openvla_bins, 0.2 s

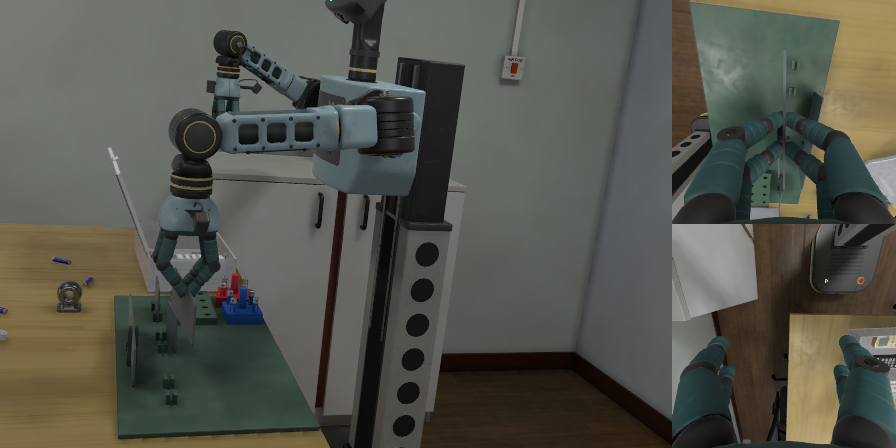R -295 -252 2061, -10 97 23, 29 25 -92, 112, tips 19 -66 131, 19 66 131, -19 66 131, -19 -66 131. L -221 88 1141, -11 97 22, -93 -2 -37, 0, tips 19 7 130, 19 -6 131, -19 -6 130, -19 7 130. Base. Camera 525, 10 -97 -23

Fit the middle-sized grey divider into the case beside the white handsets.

128 128 128 128 128 128 255 128 128 128 128 128 128 128 128 128 128 128 128 131 117 168 132 94 120 0 128 128 128 128 128 128 128 128 128 128 128 128 128 128 128
